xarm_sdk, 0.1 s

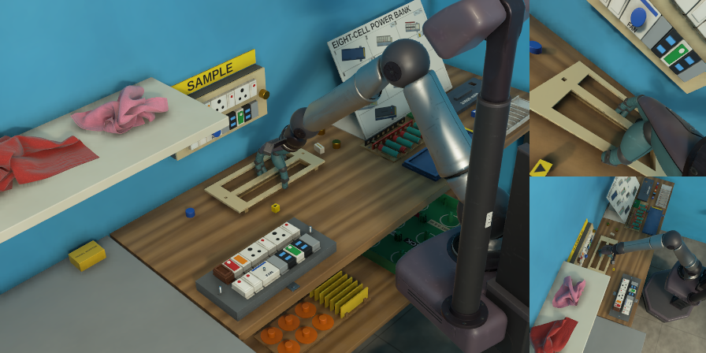R 620 195 26, 0 0 -100, 98 22 0, 73, tips 15 2 125, 24 90 126, 6 91 125, -10 40 62, -21 40 56. Base. Camera -785 955 1148, 73 -38 -57, -50 -87 -5
arm.set_servo_cartesian([619.8, 194.8, 25.8, -180.0, 0.0, 102.8])
arm.set_gripper_position(648)
arm.move_thumb(15.0, 2.4, 125.1)
arm.move_index(23.5, 90.5, 125.8)
arm.move_middle(6.4, 90.6, 125.2)
arm.move_ring(-9.6, 40.4, 61.7)
arm.move_little(-20.9, 40.2, 55.8)
base.move(0.0, 0.0, 0.0)

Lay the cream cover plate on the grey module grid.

arm.set_servo_cartesian([611.8, 199.1, 57.1, -180.1, 0.0, 102.8])
arm.set_gripper_position(518)
arm.move_thumb(16.0, 27.2, 124.0)
arm.move_index(22.7, 78.5, 125.8)
arm.move_middle(6.2, 77.7, 124.1)
arm.move_ring(-9.6, 40.4, 58.7)
arm.move_little(-20.5, 39.8, 54.4)
base.move(0.0, 0.1, 0.0)
